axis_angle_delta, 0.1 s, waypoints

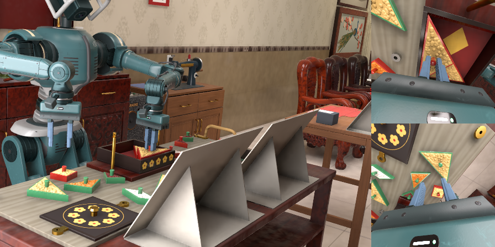R 429 -378 1005, 0 1 -100, -75 -66 -1, 40. L 480 -6 939, -1 0 -100, -100 1 1, 14. Base. Camera 1483 -1350 1406, -53 82 -22, 83 56 9

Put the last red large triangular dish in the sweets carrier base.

right position: 0.0 0.0 0.0
left position: 0.3 -0.1 -2.5; rotation: -0.08 -0.10 0.99 0.4; gripper: 0.0
base: 0.0 0.0 0.0
